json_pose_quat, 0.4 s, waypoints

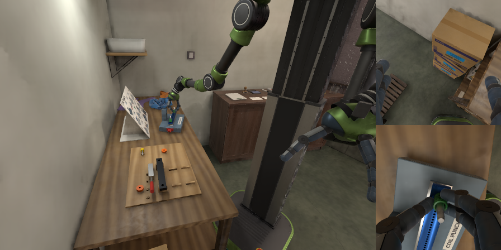R 72 -776 91, -1 1 -100, -88 48 1, 7, tips 0 -13 145, 12 11 146, -12 12 146. L 502 239 382, 64 0 -77, 0 -100 0, 126, tips 0 75 145, 12 -74 147, -12 -74 147. Base. Camera 890 239 618, -62 -64 -45, -73 69 2
{"right": {"position": [0.072, -0.776, 0.091], "rotation": [0.001, 0.511, -0.860, -0.006], "gripper": 0.007, "thumb": [0.000, -0.013, 0.145], "index": [0.012, 0.011, 0.146], "middle": [-0.012, 0.012, 0.146]}, "left": {"position": [0.502, 0.239, 0.382], "rotation": [0.002, -0.941, 0.000, -0.339], "gripper": 0.126, "thumb": [0.000, 0.075, 0.145], "index": [0.012, -0.074, 0.147], "middle": [-0.012, -0.074, 0.147]}, "base": [0.000, 0.000, 0.000]}

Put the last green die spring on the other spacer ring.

{"right": {"position": [0.072, -0.776, 0.088], "rotation": [0.002, 0.511, -0.860, -0.005], "gripper": 0.000, "thumb": [0.000, -0.008, 0.143], "index": [0.012, 0.008, 0.145], "middle": [-0.012, 0.008, 0.144]}, "left": {"position": [0.501, 0.239, 0.382]}}
